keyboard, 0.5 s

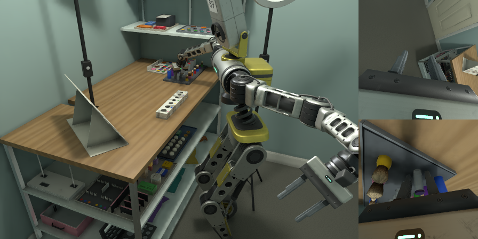R -11 773 2015, -16 91 39, -92 0 -38, 31. L 265 518 500, -71 70 -9, -50 -41 76, 50. Base. Camera 1606, 0 49 87, 100 0 0

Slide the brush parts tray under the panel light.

R> a1 s1 q1 x31
